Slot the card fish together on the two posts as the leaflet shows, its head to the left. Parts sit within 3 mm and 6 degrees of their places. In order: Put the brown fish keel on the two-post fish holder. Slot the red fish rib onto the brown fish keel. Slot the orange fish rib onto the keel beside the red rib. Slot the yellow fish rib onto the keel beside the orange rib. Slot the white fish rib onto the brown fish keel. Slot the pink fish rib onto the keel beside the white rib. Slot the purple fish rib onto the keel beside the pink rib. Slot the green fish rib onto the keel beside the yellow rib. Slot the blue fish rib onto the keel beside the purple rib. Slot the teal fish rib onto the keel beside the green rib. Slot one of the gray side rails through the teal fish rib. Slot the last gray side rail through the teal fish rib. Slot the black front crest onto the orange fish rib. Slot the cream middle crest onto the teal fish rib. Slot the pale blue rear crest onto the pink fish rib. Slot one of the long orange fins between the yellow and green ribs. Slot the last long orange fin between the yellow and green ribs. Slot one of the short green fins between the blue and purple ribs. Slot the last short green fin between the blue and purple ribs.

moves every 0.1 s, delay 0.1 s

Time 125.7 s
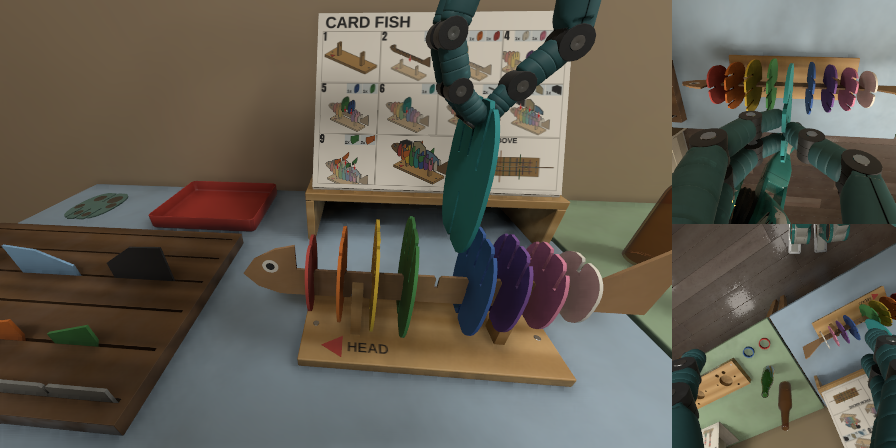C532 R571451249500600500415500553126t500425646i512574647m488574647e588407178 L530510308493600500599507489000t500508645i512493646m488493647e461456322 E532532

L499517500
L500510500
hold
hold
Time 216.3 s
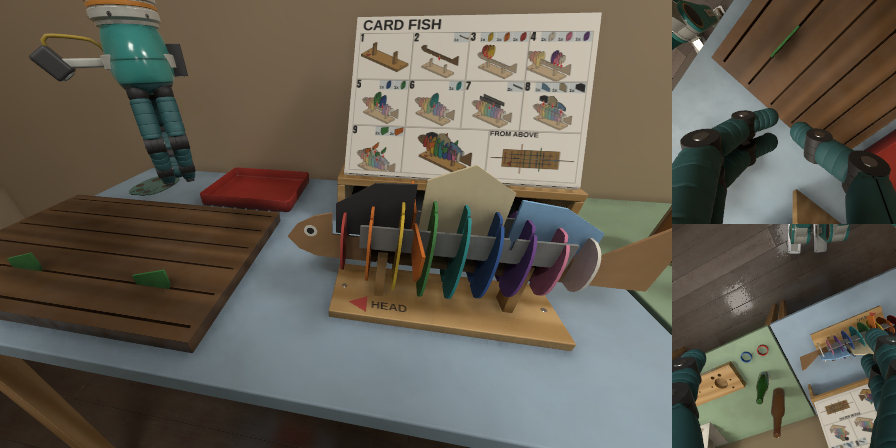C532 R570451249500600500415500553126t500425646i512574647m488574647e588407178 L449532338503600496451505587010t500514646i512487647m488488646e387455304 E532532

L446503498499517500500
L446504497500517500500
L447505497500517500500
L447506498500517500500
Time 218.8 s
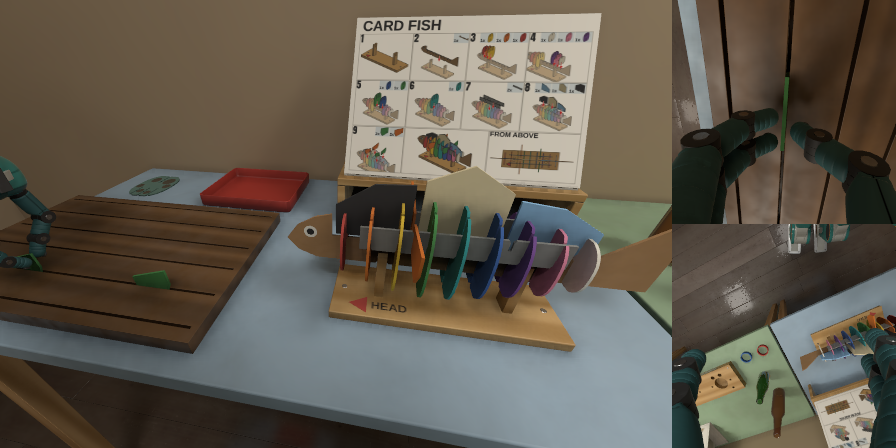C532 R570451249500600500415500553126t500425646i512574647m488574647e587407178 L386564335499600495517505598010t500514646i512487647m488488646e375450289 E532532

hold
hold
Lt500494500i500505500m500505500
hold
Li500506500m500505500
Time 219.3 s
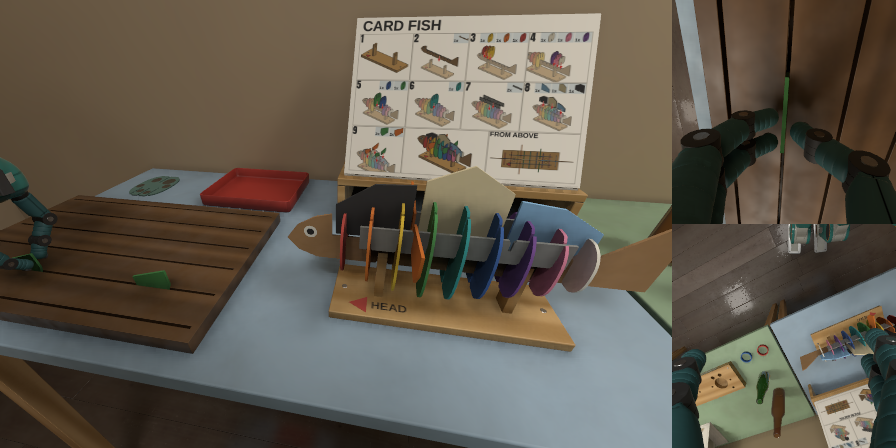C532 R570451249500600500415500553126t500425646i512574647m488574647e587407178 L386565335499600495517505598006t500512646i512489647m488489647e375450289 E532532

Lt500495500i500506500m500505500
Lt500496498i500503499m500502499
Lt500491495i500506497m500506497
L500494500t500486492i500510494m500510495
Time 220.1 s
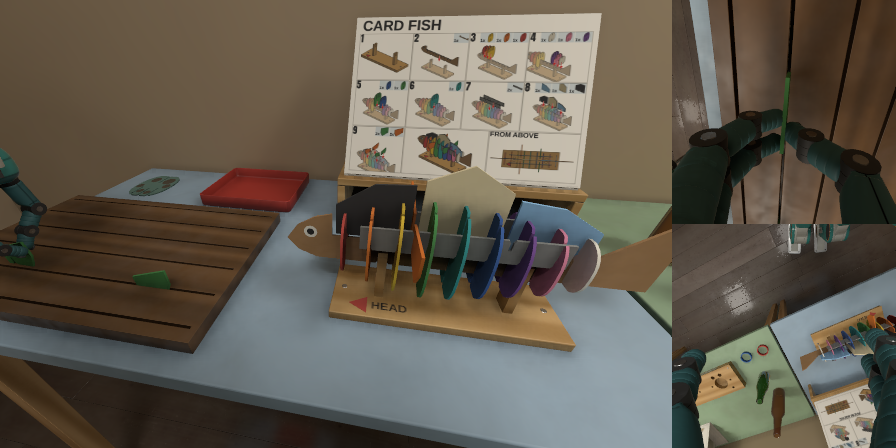C532 R570451249500600500415500553126t500425646i512574647m488574647e587407178 L386555335499600495517505598000t500507645i512493646m488492646e374444284 E532532

L500448500
L506448500500502500500e496484477
L515450500500504500500e497489481
L527460500499507500500e499494490
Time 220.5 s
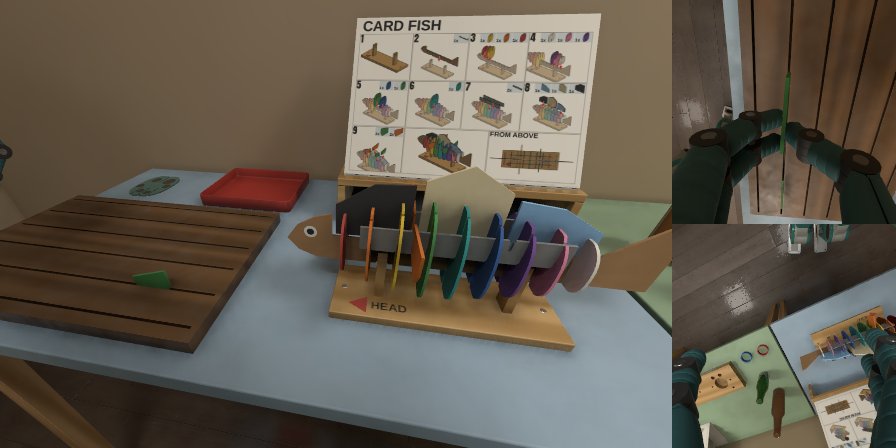C532 R570451249500600500415500553126t500425646i512574647m488574647e587407178 L387535335499600496519504598000t500507645i512493646m488493646e373437276 E532532

L541474499499511500500e501500501
L550483499499514500500e502505510
L553489498500514500500e503509517
L553491498500514500500
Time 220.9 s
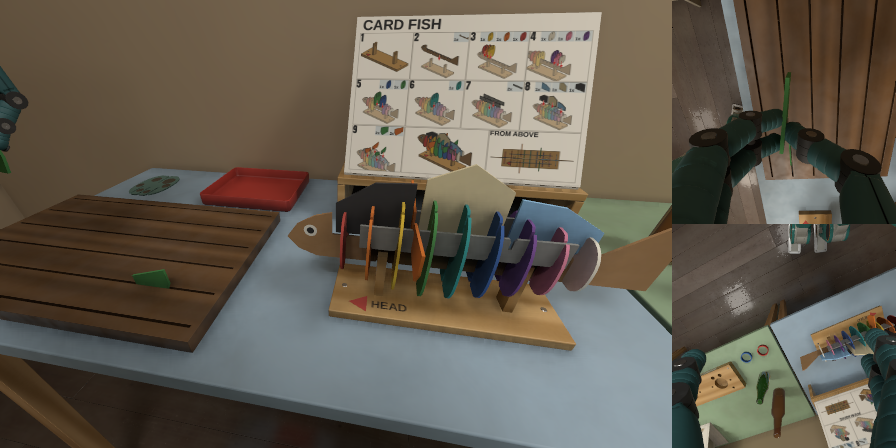C532 R570451249500600500415500553126t500425646i512574647m488574647e588407178 L407520334498600496536505593000t500507645i512493646m488493646e373437277 E532532

L553491498500514500500
L554492498499515500500
L554491497499515499500
L554492496500514499500
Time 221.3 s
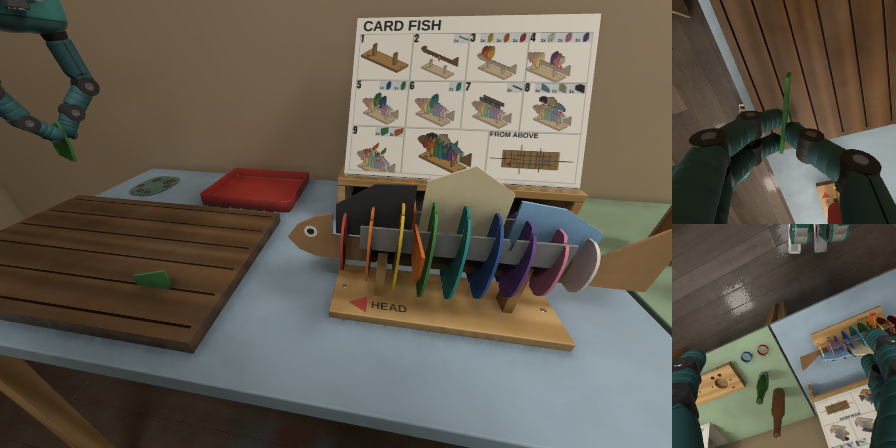C532 R570451249500600500415500553126t500425646i512574647m488574647e588407178 L431517333497600496556505583000t500507645i512493646m488492646e378444290 E532532

L553493494500514500500
L553495493500515500500
L553495493500515500500
L553496492500515500500e538515535
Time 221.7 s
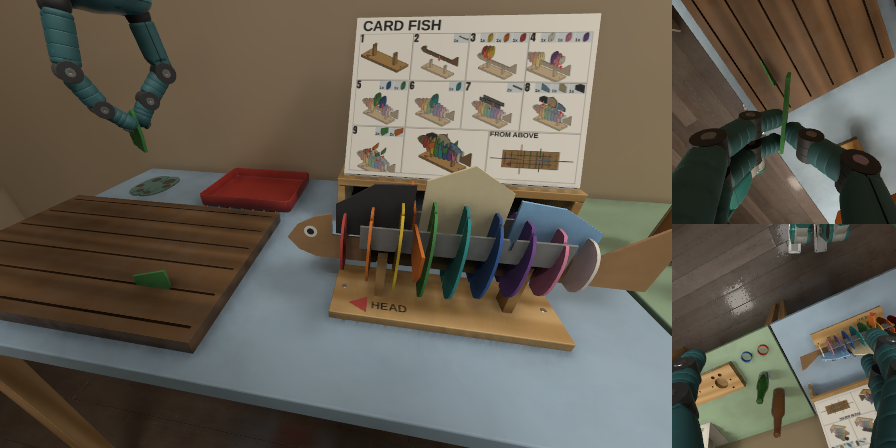C532 R570451249500600500415500553126t500425646i512574647m488574647e588407178 L451514331496600497571505570000t500507645i512493646m488492646e386451302 E532532

L554497491500515500500
L553497489500514499500
L553497488500514499500
L553499487500515500500
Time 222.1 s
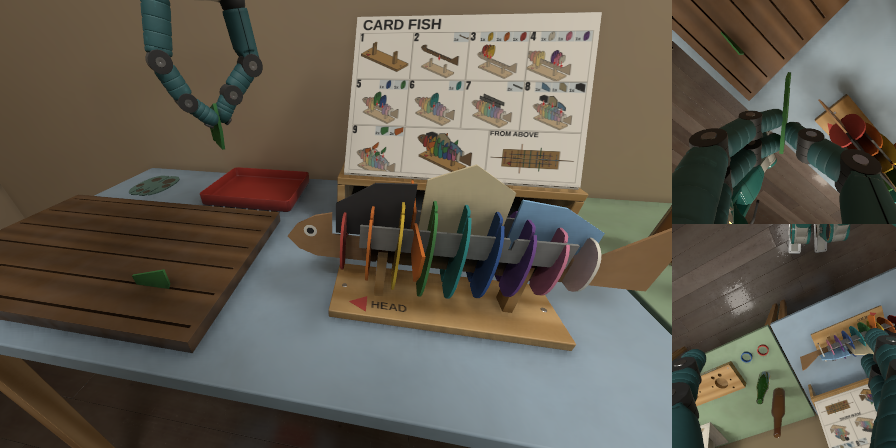C532 R570451249500600500415500553126t500425646i512574647m488574647e588407178 L475512327495600498585505553000t500507645i512493646m488492646e404457316 E532532

L552500487500515500500
L552500486500515500500
L552500486500515500500
L552500486500514500500
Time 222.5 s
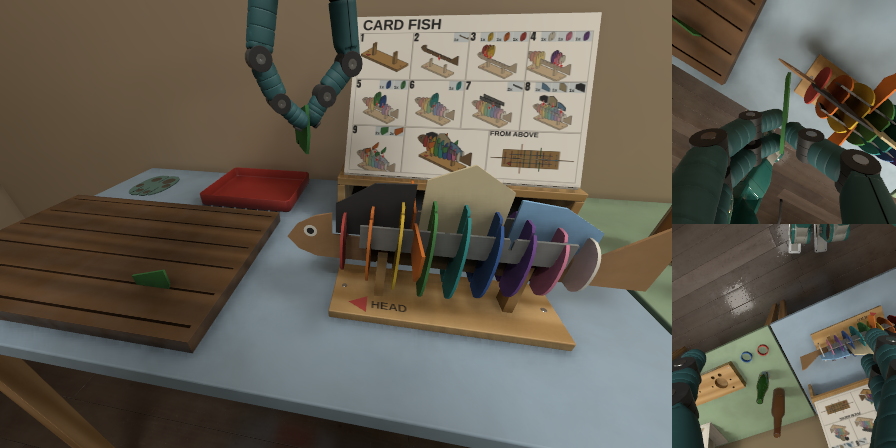C532 R570451249500600500415500553126t500425646i512574647m488574647e588407178 L499512320494600499595506532000t500507645i512493646m488492646e428462324 E532532

L552500485500514499500e553500501
L552500485500515499500e553498496
L552500486500515499500
L553500486500515499500
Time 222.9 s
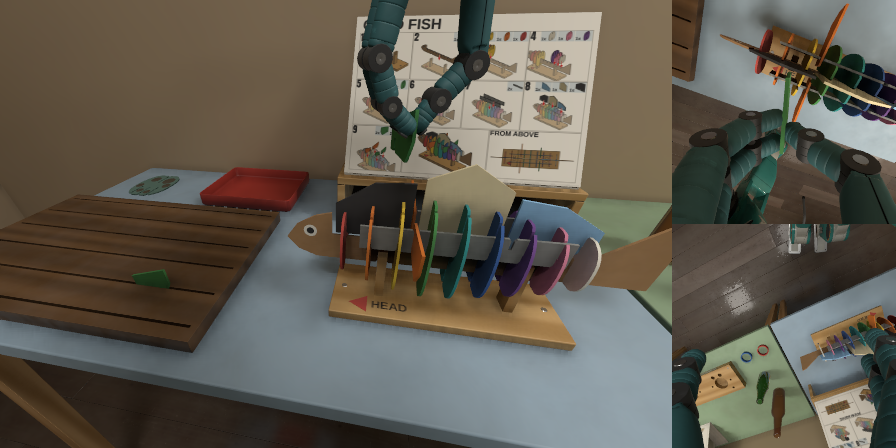C532 R570451249500600500415500553126t500425646i512574647m488574647e587407178 L525512313494600500600506507000t500507645i512493646m488492646e458463324 E532532

L552503485501514500500
L546511487501512499500
L535525490500510499500
L521534494500506499500
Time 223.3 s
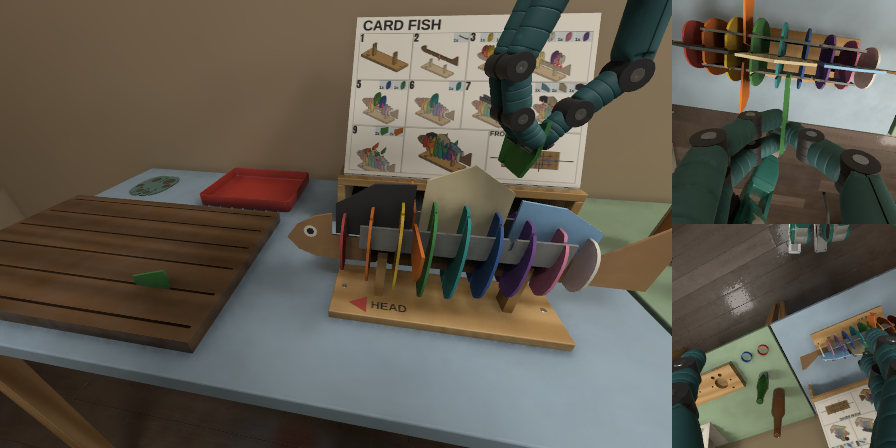C532 R570451249500600500415500553126t500425646i512574647m488574647e587407178 L546515307494600501599506487000t500507645i512493646m488492646e477465317 E532532

L508532498
L501525500t500487494m500512495
L499517500
L499511500
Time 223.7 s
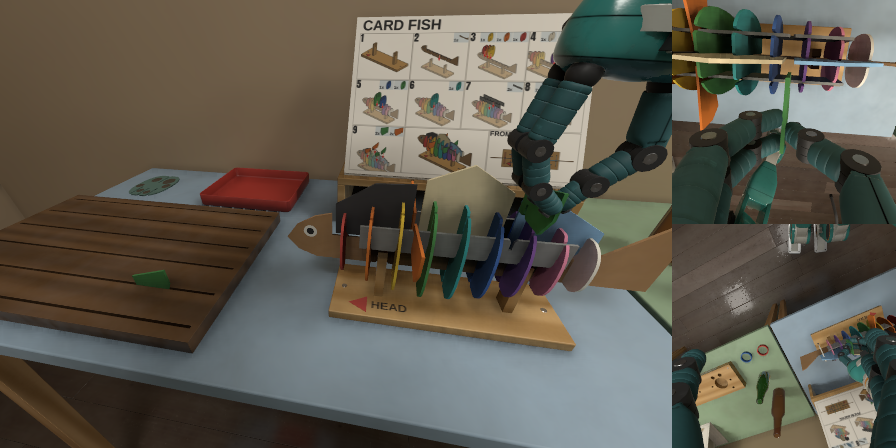C532 R570451249500600500415500553126t500425646i512574647m488574647e588407178 L550527306494600501598506484000t500507645i512493646m488493646e479470316 E532532

hold
L500500500500501500500
hold
L500500500
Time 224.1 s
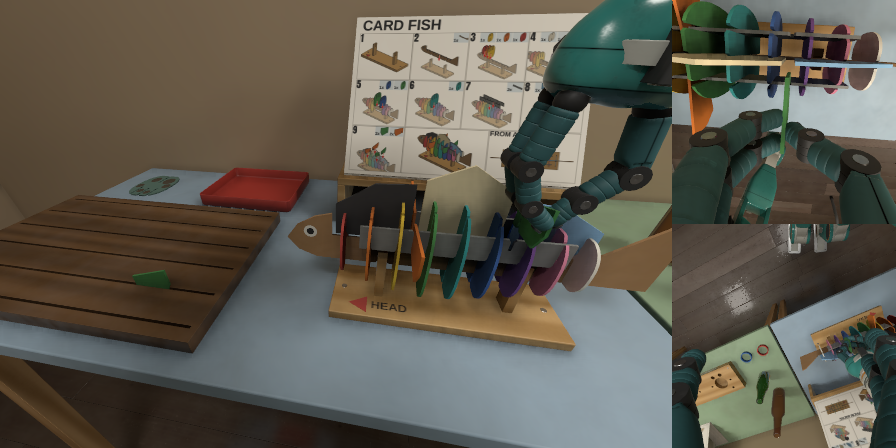C532 R570451249500600500415500553126t500425646i512574647m488574647e588407178 L549530306495600502598506483000t500508645i512493646m488493646e479472316 E532532

L500503500500500501500
L500508499500500503500
L500511499500500503500
L500511500500500502500
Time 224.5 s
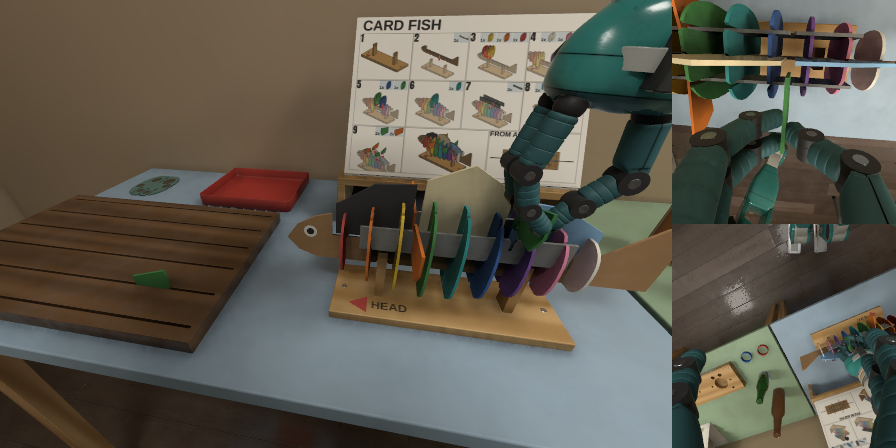C532 R570451249500600500415500553126t500425646i512574647m488574647e588407178 L549532306492600501598508483000t500508645i512493646m488493646e480473315 E532532

L500511500
L500511500
L500511500
L500510500
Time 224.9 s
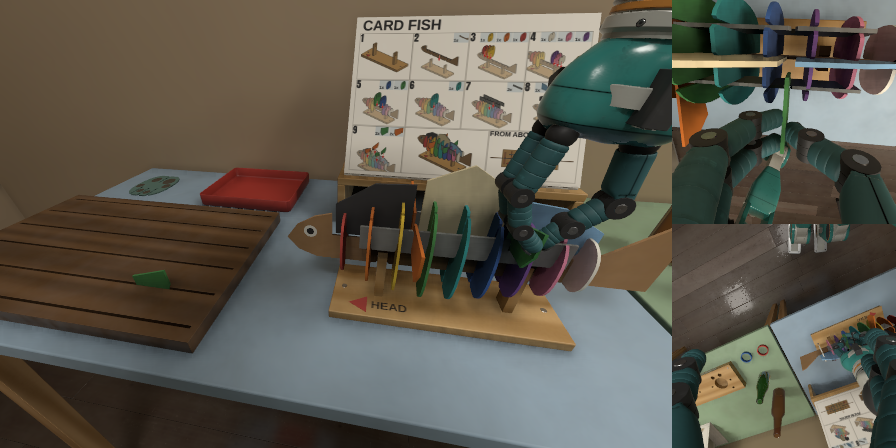C532 R570451249500600500415500553126t500425646i512574647m488574647e588407178 L549537306491600501598509483000t500508645i512493646m488493646e481476315 E532532

L500507500
L500504500
hold
hold
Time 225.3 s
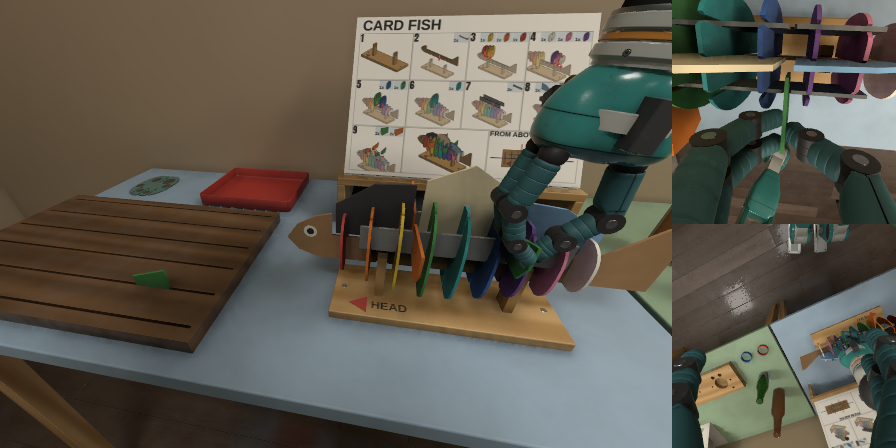C532 R570451249500600500415500553126t500425646i512574647m488574647e588407178 L549539306491600502598509483000t500508645i512493646m488493646e481477314 E532532

hold
Lt500492497i500507497m500507497
Lt500499500i500501500m500501500
Lt500501500i500499500m500499500
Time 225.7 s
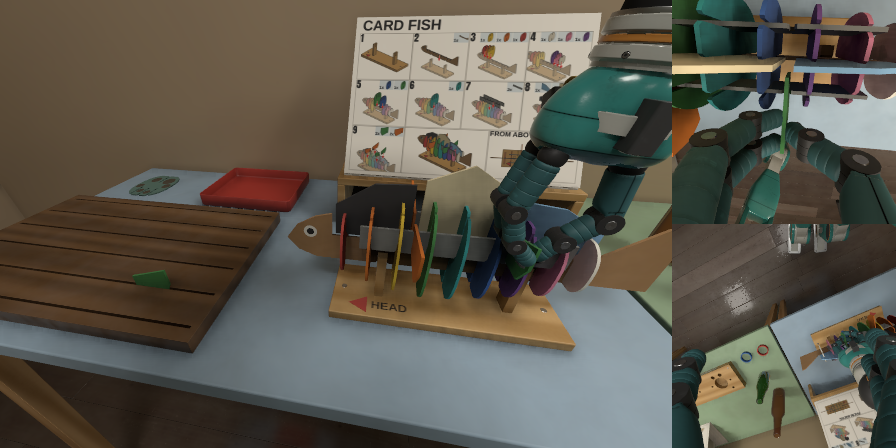C532 R570451249500600500415500553126t500425646i512574647m488574647e588407178 L549540306491600502598509483000t500508645i512493646m488493646e481477314 E532532

Lt500502500i500497500m500497500
Lt500503499i500496499m500496499
Lt500503500
Lt500503500i500497500
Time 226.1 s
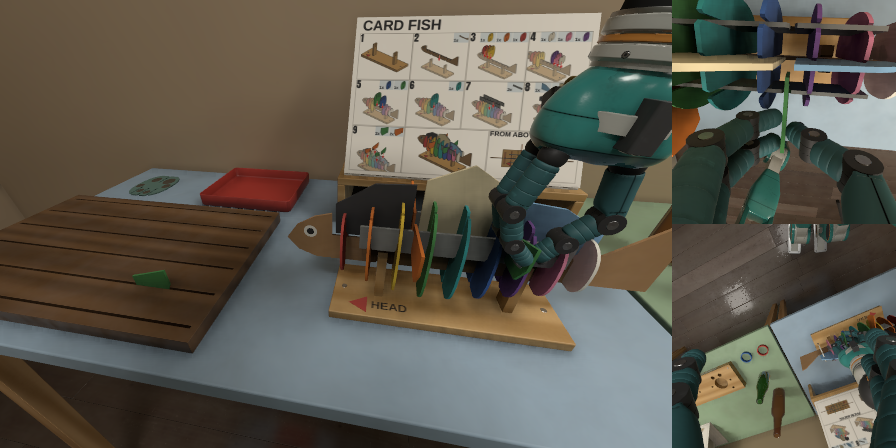C532 R570451249500600500415500553126t500425646i512574647m488574647e588407178 L549539306491600502598509483004t500511645i512489646m488490646e481477314 E532532

hold
L500499500t500502500m500499501
hold
L500498500
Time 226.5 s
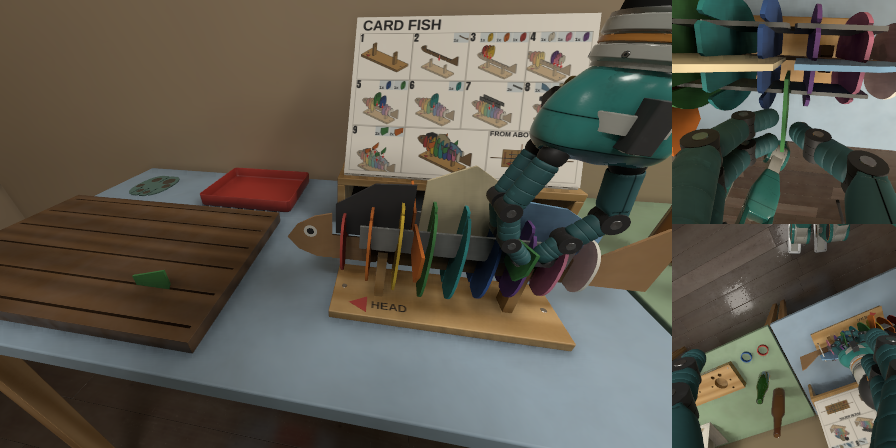C532 R570451249500600500415500553126t500425646i512574647m488574647e588407178 L549539306491600502598509483009t500513645i512487646m488488646e481476314 E532532

L500496501
L500491501
L500483500
L494480501500497500500
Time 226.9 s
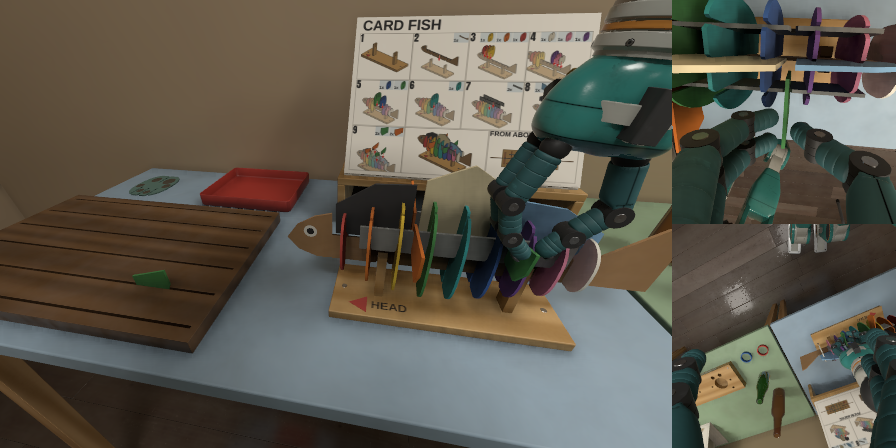C532 R570451249500600500415500553126t500425646i512574647m488574647e588407178 L549536306491600501598509483010t500514645i512487646m488487647e481474315 E532532

L478487506500491500500
L464495510499485500500
L458499512499482500500
L457500512500482500500
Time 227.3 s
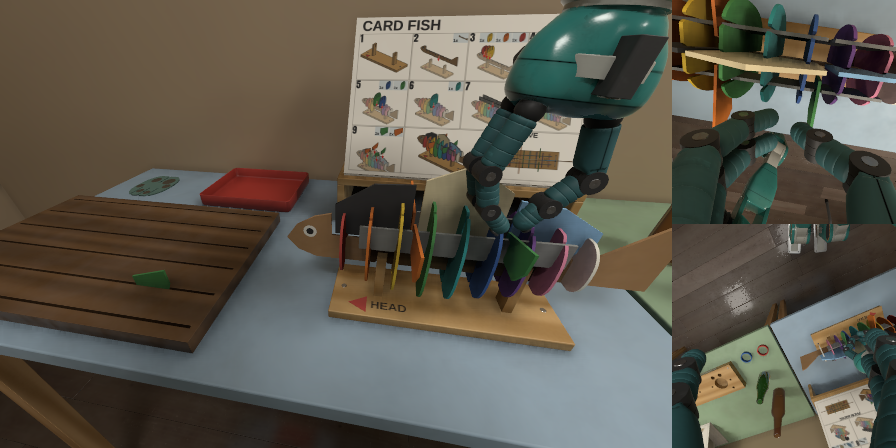C532 R570451249500600500415500553126t500425646i512574647m488574647e588407178 L538531309491600500600509499010t500514645i512487646m488487647e467473321 E532532

L457500512500482500500
L458500512500481500500
L457500512500481500500
L457500512500482500500
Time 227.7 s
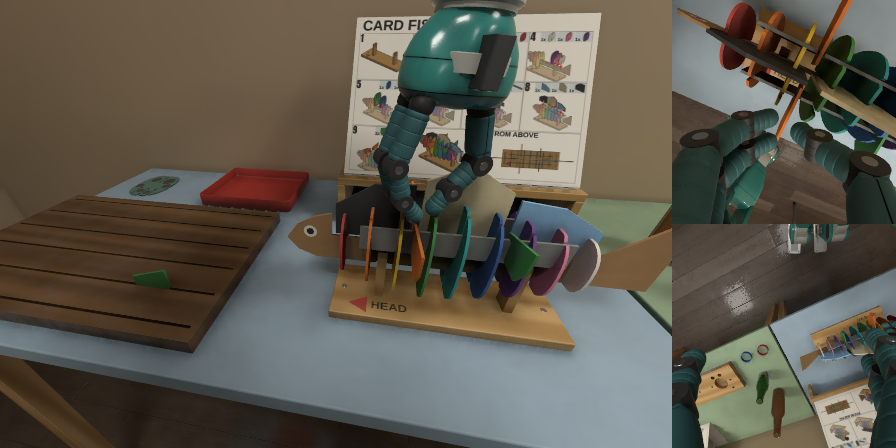C532 R570451249500600500415500553126t500425646i512574647m488574647e588407178 L522531314492600498597508524010t500514645i512487646m488487647e452473325 E532532

L457500512500482500500
L457500512500482500500
L457500512500481500500
L457501511500481501500
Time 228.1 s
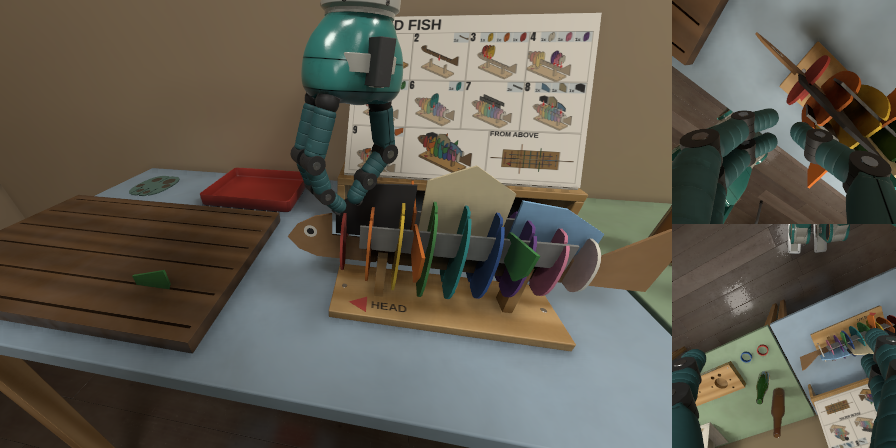C532 R570451249500600500415500553126t500425646i512574647m488574647e588407178 L503531319494600497587507550010t500514645i512487646m488487647e431471325 E532532

L457502510500482501500
L457502510500482500500
L456502509500481500500
L455503508500481500500
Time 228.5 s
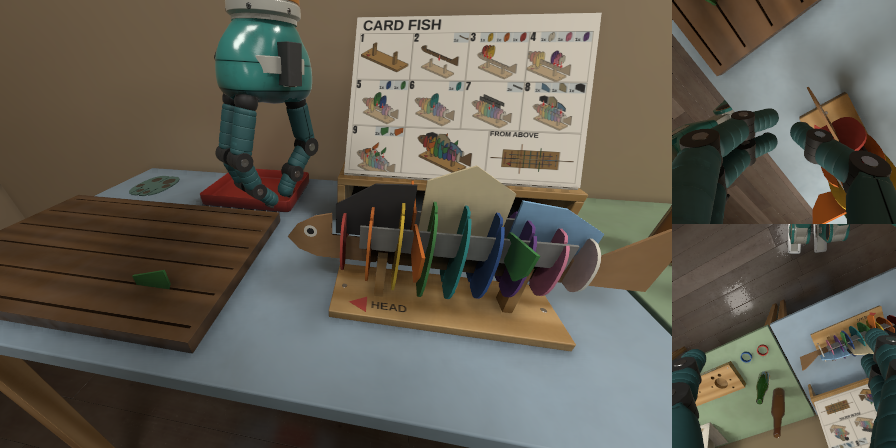C532 R570451249500600500415500553126t500425646i512574647m488574647e588407178 L481532325496600495566507575010t500514645i512487646m488487647e407467318 E532532

L455504506500482500500
L455506504500482500500
L454508501500482500500
L453511499501482500500
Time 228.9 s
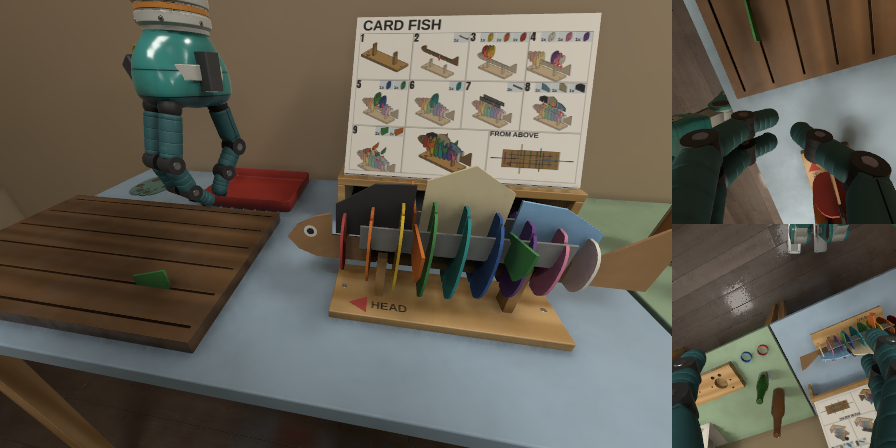C532 R570451249500600500415500553126t500425646i512574647m488574647e588407178 L463534327497600494546506589010t500514645i512487646m488487647e394462311 E532532

L454517497501482500500
L461525496500485500500
L475534497500490500500
L488538499500495500500
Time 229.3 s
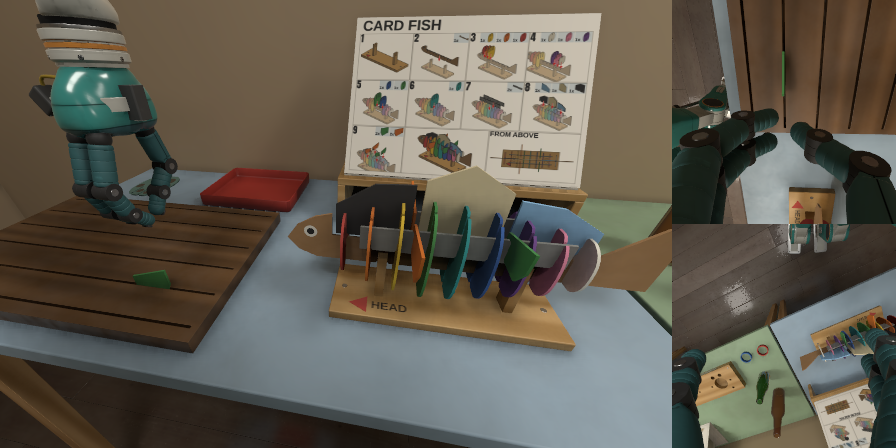C532 R570451249500600500415500553126t500425646i512574647m488574647e588407178 L442544326499600495520505598010t500514645i512487646m488487647e382456299 E532532

L496534500
L499526500
L501518500
L500511499
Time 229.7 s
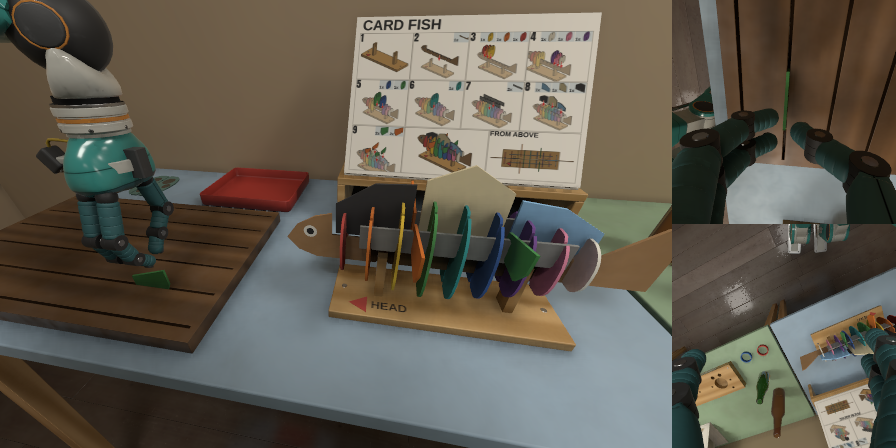C532 R570451249500600500415500553126t500425646i512574647m488574647e588407178 L440557326499600495517505598010t500514645i512487646m488487647e383462301 E532532

hold
L500501500
hold
hold
L500507500e503501503
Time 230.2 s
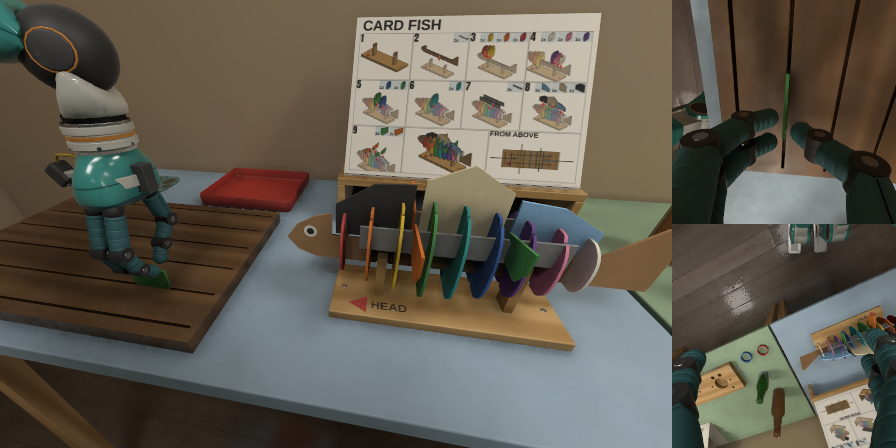C532 R570451249500600500415500553126t500425646i512574647m488574647e588407178 L441559326499600495517505598010t500514645i512487646m488487647e383463302 E532532

L500513500
L501512501
L500509500
L499505500
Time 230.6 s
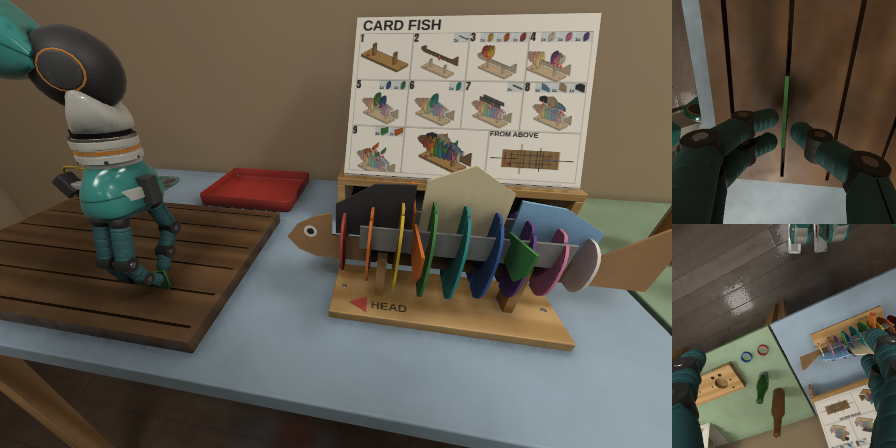C532 R570451249500600500415500553126t500425646i512574647m488574647e588407178 L441563326499600495517505598010t500514645i512487646m488487647e384464303 E532532

hold
hold
hold
Lt500495500i500504500m500506500
hold
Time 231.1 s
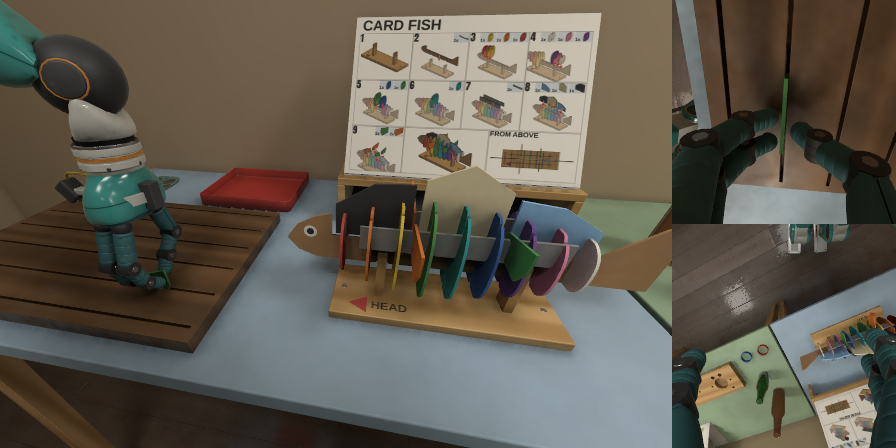C532 R570451249500600500415500553126t500425646i512574647m488574647e588407178 L440565326499600495517505598010t500514645i512487646m488487647e384465303 E532532

Lt500495500i500505500
Lt500495500i500505500m500505499
Lt500499500i500505500m500501499
Lt500497498i500501499m500503498
L500494500t500492496i500505497m500507497
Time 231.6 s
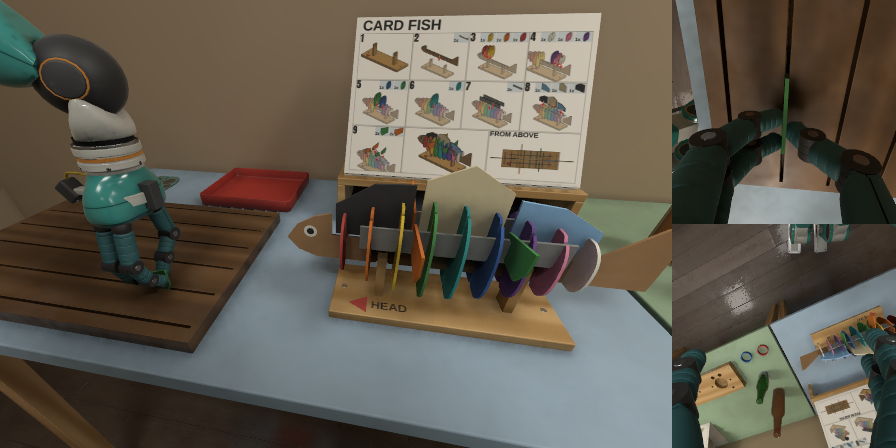C532 R570451249500600500415500553126t500425646i512574647m488574647e588407178 L440565326499600495517505598000t500509646i512492647m488492647e384465303 E532532

L500483500t500486493i500509495m500511495
L500470500t500485493i500511495m500512495
L500458500
L500450500499500501500
